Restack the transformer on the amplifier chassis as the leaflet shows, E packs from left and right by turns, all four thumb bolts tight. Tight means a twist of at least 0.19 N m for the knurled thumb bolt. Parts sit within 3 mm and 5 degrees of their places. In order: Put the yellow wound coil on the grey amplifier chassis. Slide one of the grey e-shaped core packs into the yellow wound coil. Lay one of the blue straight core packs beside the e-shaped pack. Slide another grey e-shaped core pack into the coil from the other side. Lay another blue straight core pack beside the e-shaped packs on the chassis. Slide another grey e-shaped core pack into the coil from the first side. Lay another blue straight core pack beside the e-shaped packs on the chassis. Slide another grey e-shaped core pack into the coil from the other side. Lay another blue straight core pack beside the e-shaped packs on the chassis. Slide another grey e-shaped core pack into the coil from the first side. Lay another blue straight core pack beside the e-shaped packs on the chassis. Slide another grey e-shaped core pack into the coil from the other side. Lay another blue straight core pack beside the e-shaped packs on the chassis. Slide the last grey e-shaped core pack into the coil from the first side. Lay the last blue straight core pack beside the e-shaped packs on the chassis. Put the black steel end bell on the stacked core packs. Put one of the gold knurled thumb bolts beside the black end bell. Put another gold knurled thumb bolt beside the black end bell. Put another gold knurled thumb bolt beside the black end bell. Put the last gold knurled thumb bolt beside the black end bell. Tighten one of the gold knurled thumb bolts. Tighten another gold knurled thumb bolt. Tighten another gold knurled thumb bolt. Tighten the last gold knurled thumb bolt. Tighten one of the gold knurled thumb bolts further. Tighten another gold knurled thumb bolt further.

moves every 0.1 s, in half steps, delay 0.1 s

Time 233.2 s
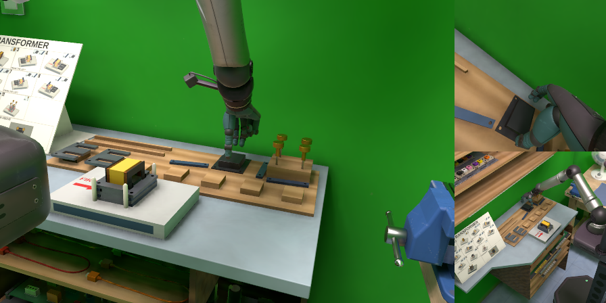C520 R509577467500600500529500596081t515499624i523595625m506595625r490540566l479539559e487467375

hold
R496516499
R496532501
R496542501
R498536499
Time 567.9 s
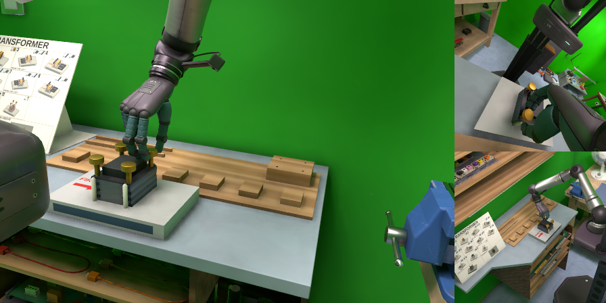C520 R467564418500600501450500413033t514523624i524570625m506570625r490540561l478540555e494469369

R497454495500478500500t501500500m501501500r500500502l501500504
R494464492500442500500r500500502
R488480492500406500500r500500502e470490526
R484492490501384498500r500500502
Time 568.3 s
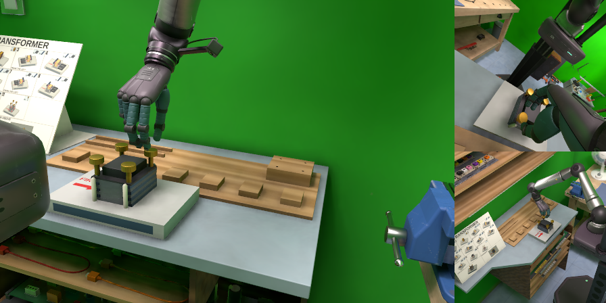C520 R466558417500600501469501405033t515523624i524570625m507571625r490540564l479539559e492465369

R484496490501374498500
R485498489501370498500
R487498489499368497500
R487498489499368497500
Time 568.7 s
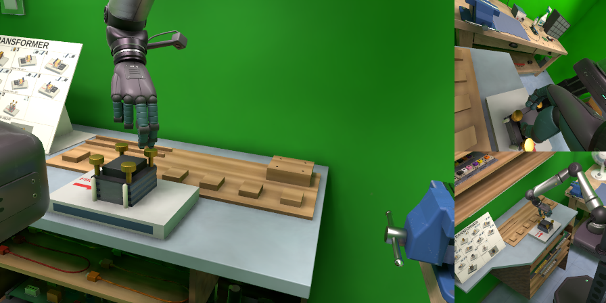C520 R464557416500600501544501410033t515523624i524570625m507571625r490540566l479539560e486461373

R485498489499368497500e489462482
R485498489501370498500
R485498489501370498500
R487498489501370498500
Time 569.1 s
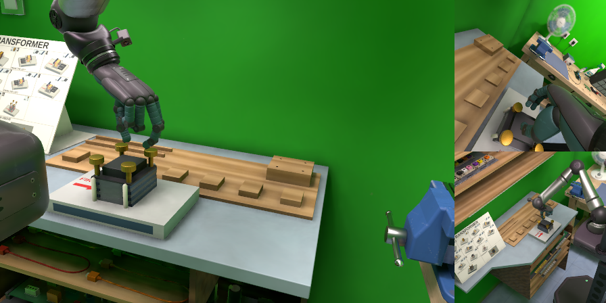C520 R461557414500600501596500471033t515523624i524570625m507571625r490540566l479539560e483454370

R487498489501368498500e522460429
R487500487500368500500e531464415
R485500487500368500500e537468403
R485498487500370500500e536472392
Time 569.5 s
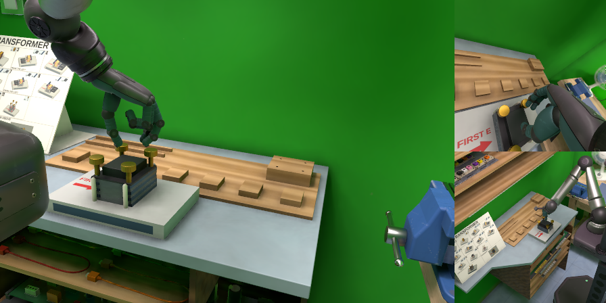C520 R459557413500600500586500551033t515523624i524570625m507571625r490540566l479539560e486447358

R485498487500370500500e536478388
R487498487502368501500
R489498490502368501500
R489498490502368501500
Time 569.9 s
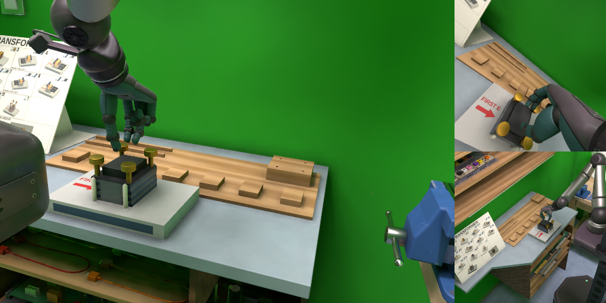C520 R456557411500600500522500598033t515523624i524570625m507571625r490540566l479539560e492442340

R488498492502370501500
R488498492502370501500
R491498490500370500500
R491498489500368500500e485508558
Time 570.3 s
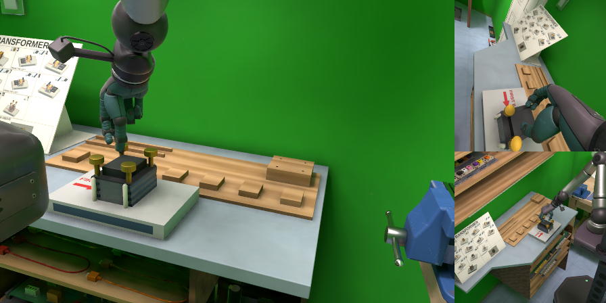C520 R453558409501600501444499583033t515523624i524570625m507571625r490540566l479539560e487436336

R491498489498368499500
R491498490498370499500
R490498492498370499500
R490498492498370499500
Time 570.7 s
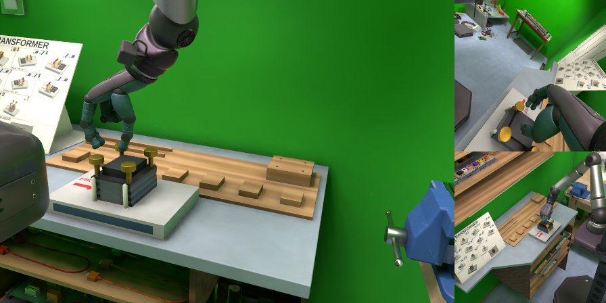C520 R451557407501600501401500515033t515523624i524570625m507571625r490540566l479539560e485438347

R487500494498368499500
R487500494498370499500
R485500495499370497500e462528580
R485498495501370498500e452520573
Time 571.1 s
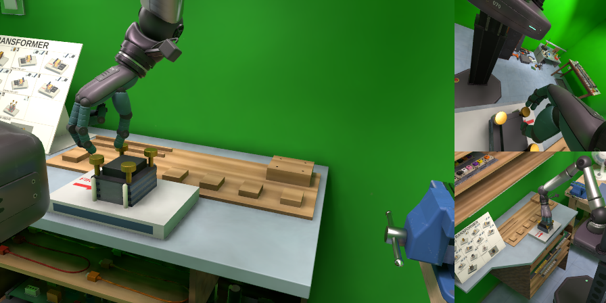C520 R449558405500600501421500438033t515523624i524570625m507571625r490540566l479539560e484446360

R485498495501374498500
R487498496498386499500
R489502496498408499500
R491510497501434498500
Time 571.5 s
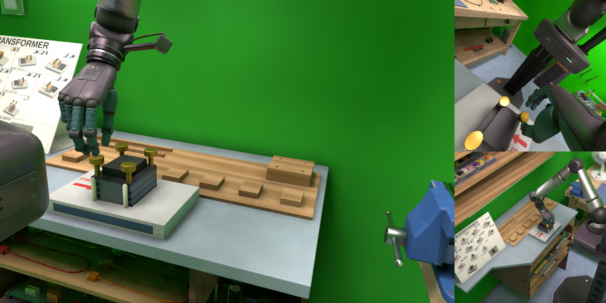C520 R446557404500600501485501401033t515523624i524570625m507571625r490540566l479539560e476448371

R494520498501462498500
R499526497500482500500
R501528498
R501524498
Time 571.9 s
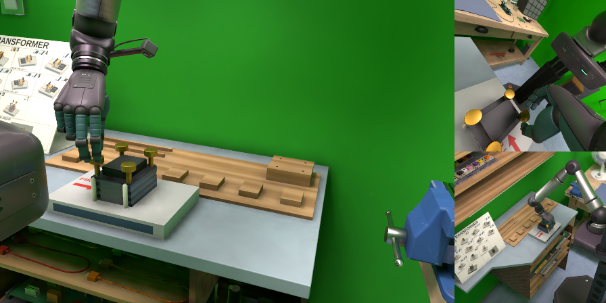C520 R445561404500600500509500400033t515523624i524570625m507571625r490540566l479539560e472450375

R501516498
hold
hold
hold
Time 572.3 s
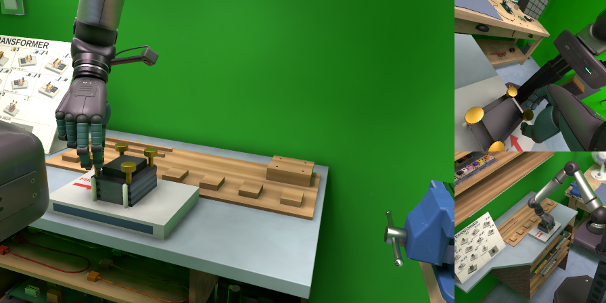C520 R445564404500600500509500400033t515523624i524570625m507571625r490540566l479539560e473452377

R501498498500530500500t500504500i500496500m500494500
R500498500500562500500t500511500i500490500m500488500
R502498501500596500500i500490500m500488500
R503498499500618500500t500510500i500490500m500495500
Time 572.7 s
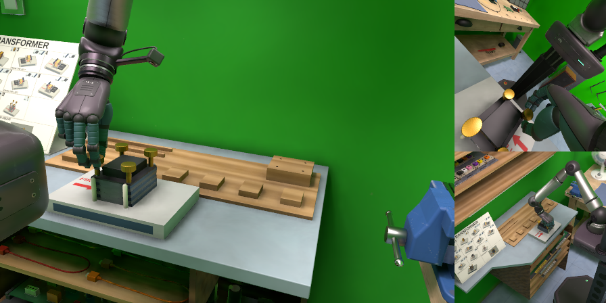C520 R445564404500600500486500401021t515528624i524564625m507564625r490540566l479539560e474452376

R503498499500630500500t501502499i499499499
R503500499502636501500t503511496i499496498m499493496r500501498l500500498
R503500499502636501500t505520492i498492496m499489494r500500497
R503498497502638501500t504522492i498490496m499488494l501500497
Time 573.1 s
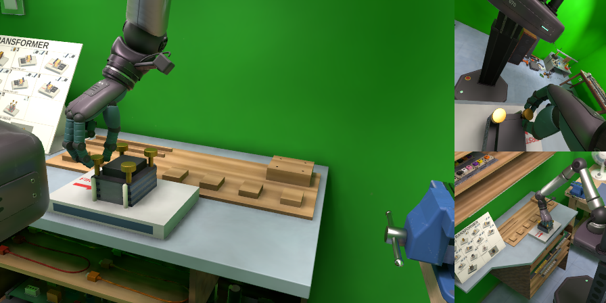C520 R445564404501600500420501441018t514530624i524563625m507563625r490540565l479539559e483450367

R501498496501638503500t503522493i498488497m499488495r500500497
R501498496502638501500r500500497l501501497
R499498496502636501500
R499498496502636501500i498489496r500500497l500500498
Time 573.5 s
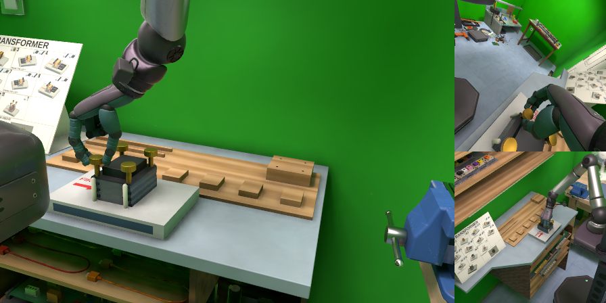C520 R446564404500600500402500521017t515530624i524563625m506562625r490540561l479540555e488444352

R499498496502634501500l500500498
R499500496502632501500
R499500496501630498500t504523492r500501498l500501498
R499498496501630498500e549556498
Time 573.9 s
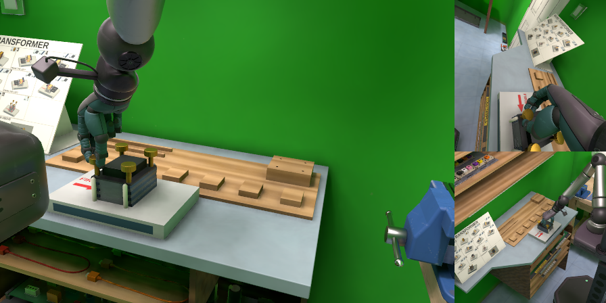C520 R445564404500600500450500587017t514530624i523562625m506562625r490540559l479540553e493442338

R499498496501630498500
R497498497502632501500r499501499l500501499
R497498497503634499500e482556629
R496498499501636498500
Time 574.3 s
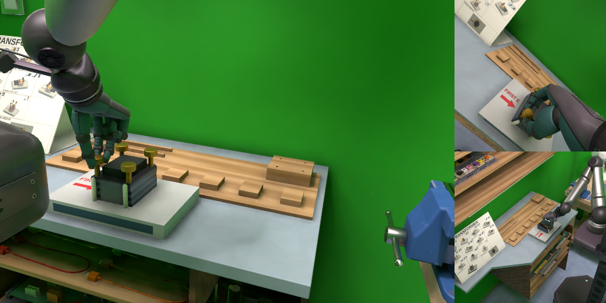C520 R446564404499600500529500596017t515531624i524563625m506562625r490541557l478541552e499452343

R496498499501636498500t503522492r500501499e449554639
R496498499501636498500
R496498499501636498500
R497498501499636497500e462552576
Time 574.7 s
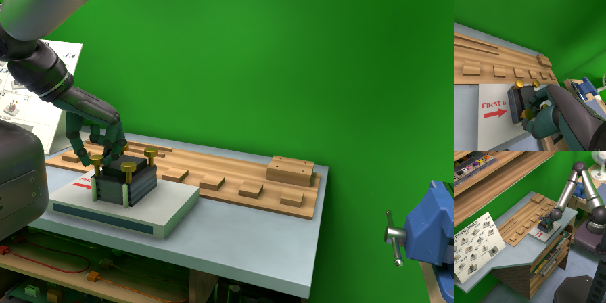C520 R445564404499600501591500542017t515530624i524563625m506562625r490542556l478542551e492461366

R497498501498636499500
R498500499498636499500e475522536
R500498500500636500500
R500498500500636500500
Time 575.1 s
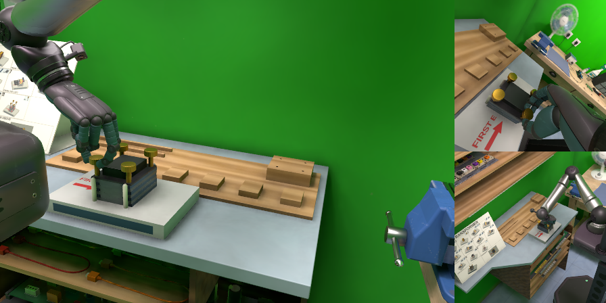C520 R445564404500600500592500460017t515530624i524563625m506562625r490542556l478542551e486468377

R500498500502636501500
R502498501502636501500
R502498501502636501500
R502498501501636503500e559526450
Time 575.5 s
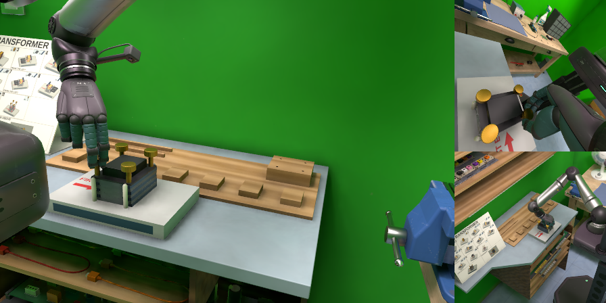C520 R445564404501600500531500405017t515531624i524563625m506562625r490542556l478542551e488471377

R503498499501626503500
R501498496501610503500e559518438
R501498496500574500500
hold
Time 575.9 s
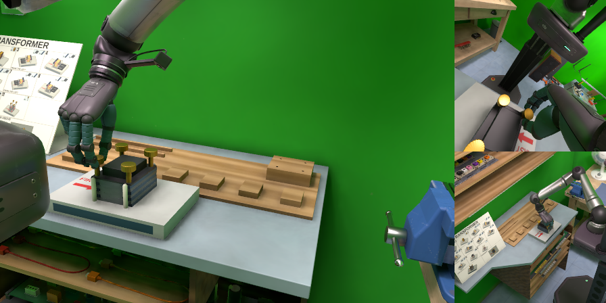C520 R445564404501600500458500409017t515531624i523563625m506562625r490542556l478542551e498474367

hold
R499498496502502501500
hold
hold
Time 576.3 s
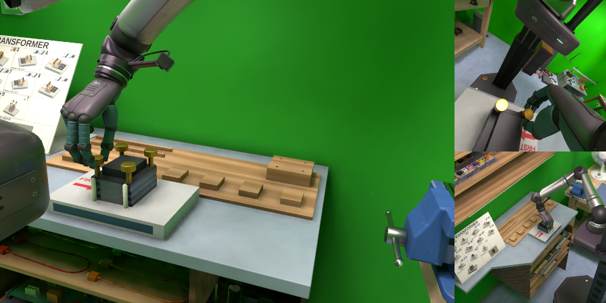C520 R445564404501600500449500414017t514530624i523563625m506562625r490542556l478542551e500474364

R501498498500470500500t502519494i499490497m500490496r500501500
R501498498500440500500t501508498i499496499m500496499
R498498499500404500500t500499500i500501500m500501500r500499500
R498498499500382500500t500497500i500503500m500503500r500499500
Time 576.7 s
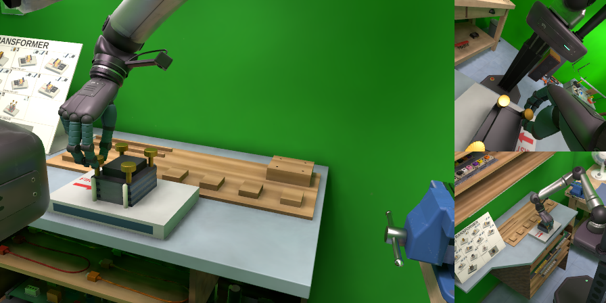C520 R445564404500600500469500405018t514530624i524563625m506562626r490543556l478542551e498474367

R498500499500368500500t500496500i500505500m500505500
R498500499501364498500t500495500i500505500m500507500r500500503l500499501e452488543
R499498497501364498500t500497500r500499504l501497503
R499498497501364498500m500502500r500497505l501498505
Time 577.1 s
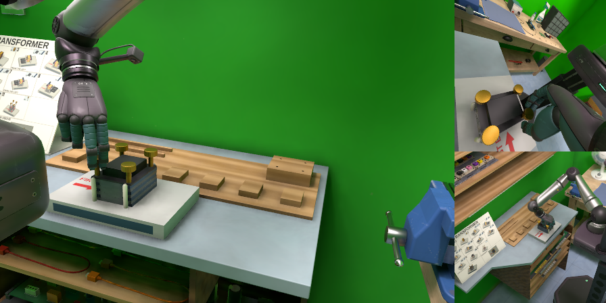C520 R445564404500600501547501412029t515525624i524569625m506569626r490542558l478541552e490473376

R499498497499364497500r500499506l500499503e479472506
R499498496499364497500l500500502
R499498496498364499500r500501503l500500502
R501498496500364500500r500500502e517456457
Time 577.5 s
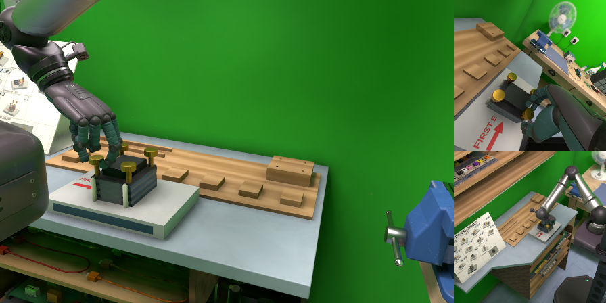C520 R445564404500600500597500477030t515524624i524570625m506569626r490540564l478539556e485468378

R501498496500364500500
R501498496500364500500r500500501l500500502e542456419
R501498496500364500500
R502500494500364500500e555456375
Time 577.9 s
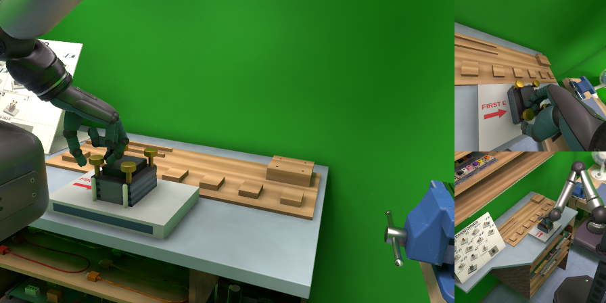C520 R445564404500600500582500558030t515524624i524570625m506569626r490540566l478539558e489459368

R502498494502364501500
R502498494502364501500e536456362
R503498497502364501500
R504498499500364500500
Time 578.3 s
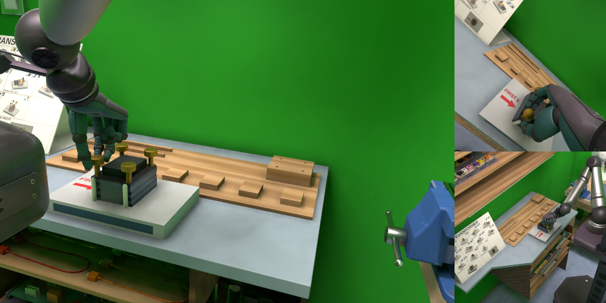C520 R445564403501600500511500599030t515524624i524570625m506569626r490540566l478539559e497451346

R504498499500364500500
R504498501499364502500
R504498501499364502500e469486542
R506498500499366502500
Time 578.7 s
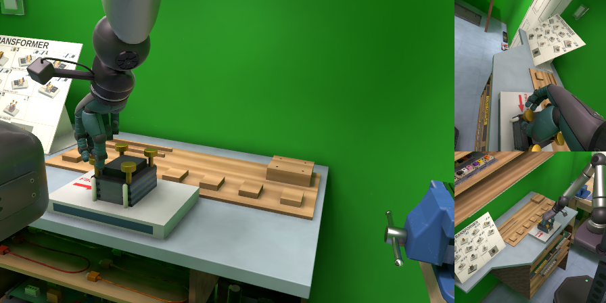C520 R445564404501600501433501574030t515524624i524570625m506569626r490540566l478539559e493442339

R506498500497366501500
R504498501497364501500e489534583
R503498503498364499500
R501498503498364499500
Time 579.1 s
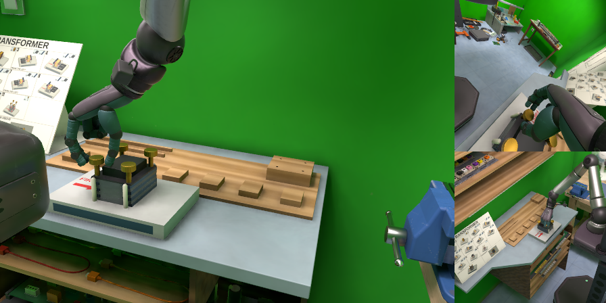C520 R445564403500600501400500499030t515524624i524570625m506569626r490540566l478539559e490445350

R501498503498366499500
R499498504498366499500
R499498504498364499500
R497498503499366497500
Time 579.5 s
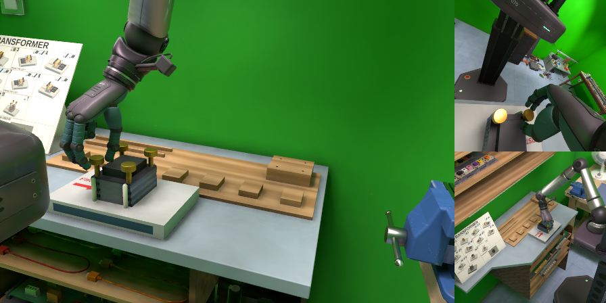C520 R446564404500600501434501425030t515524624i524570625m506569626r490540566l478539559e485451365

R497498501499378497500
R498498499499398497500
R498498499499434497500
hold
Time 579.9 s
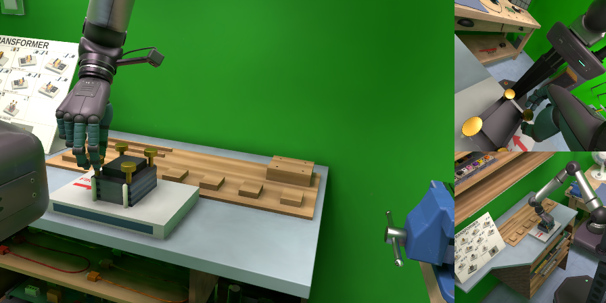C520 R446564404500600500501500400030t515524624i524570625m506569626r490540566l478539559e477454375

hold
R501500498500500500500
hold
R501500498500506500500t500505500i500494500m500493500
R501498498500528500500t500511500i500488500m500488500
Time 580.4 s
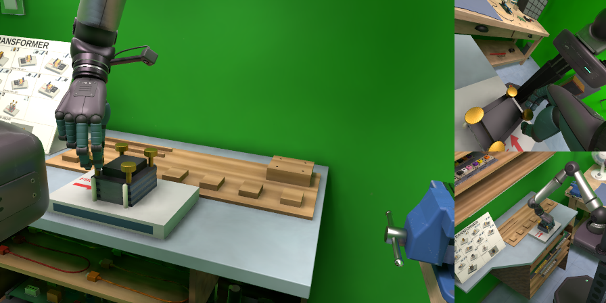C520 R445564404501600500509500400030t515524624i524570625m506569626r490540566l478539559e475454377

R501498498500558500500t500511500i500488500
R503500499502594501500t500504501i500497500m500497500
R502500501502618501500t502508497i499497498m500496497r500500499
R504500501502632501500t504518494i498493497m500492495r500500497l501501497
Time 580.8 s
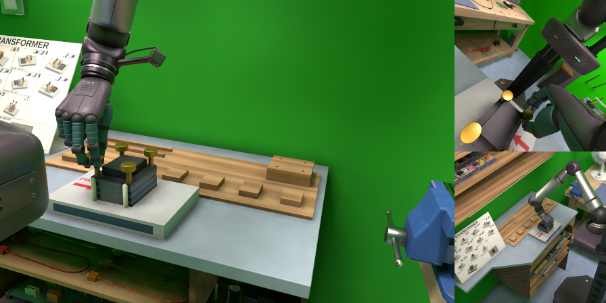C520 R445564404501600500478500402018t513528625i525562626m506562627r490540566l478539559e478454374

R503500499501636503500t505524490i498488495m499488493
R503498497501638503500m499488494r500500497
R501498496501638503500t504523492i497486496m499486495r500500497l500500498
R501498496502638501500m500487495l500500498e520456414
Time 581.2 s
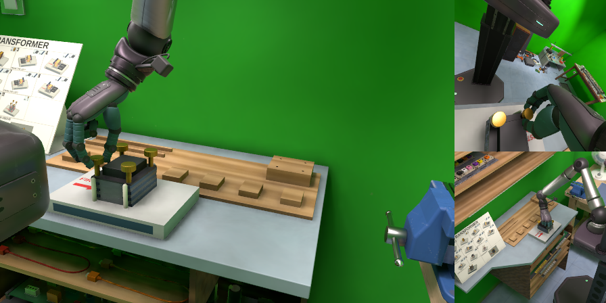C520 R445564404501600500414501449016t514531624i525562625m506562625r490540563l479540556e487450362

R501498496502638501500r500500497l500500498
R501498496502638501500t503524491i498487495r500500497l500501498
R501498496502638501500
R499498496502638501500r500501498l500501498
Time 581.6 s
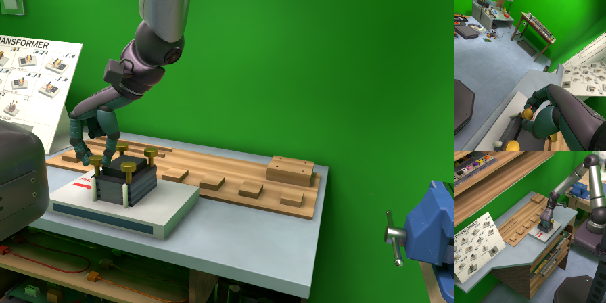C520 R445564404500600500405500531016t515530624i524562626m506561626r490540559l479540554e490443347

R499498496500638500500
R499498496500636500500
R497498495500632500500r499501499l500501499e548558501
R497498495502632501500
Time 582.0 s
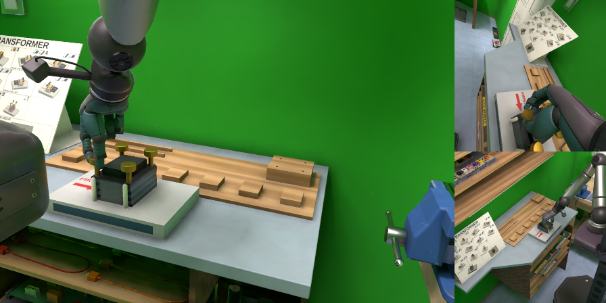C520 R446564404500600500460500592016t514530624i524561625m506560625r490541558l478541552e495444338

R497498495500634500500
R497498497501636498500t505525491r500501499e479556630
R495498496501638498500
R494498498501638498500e448556636
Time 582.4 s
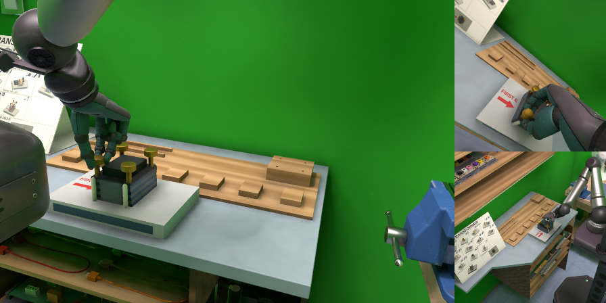C520 R446564404499600500540501591016t514530624i524562625m506560625r490542557l478542551e498455350

R496498499501636498500
R496498499499636497500e453554596
R496498501499636497500
R496498501498638499500
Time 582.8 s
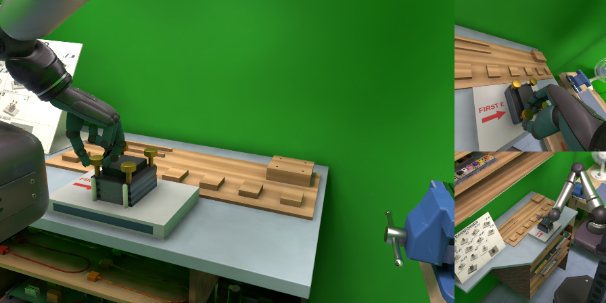C520 R446564404500600501595500531016t514530624i524562625m506560625r490542556l478542551e490464371

R497498501500638500500e471516535
R497498501500638500500
R499498502500638500500
R499498502500636500500
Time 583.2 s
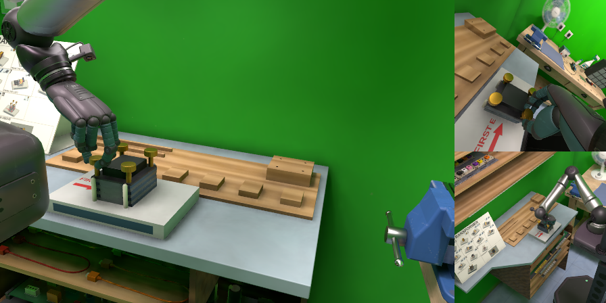C520 R445564404500600500586500449016t514530624i524562625m506561626r490542556l478542551e485468378

R501498503502636501500e537524479
R502498501502638501500
R502498501502636501500e561528449
R503498499500626500500
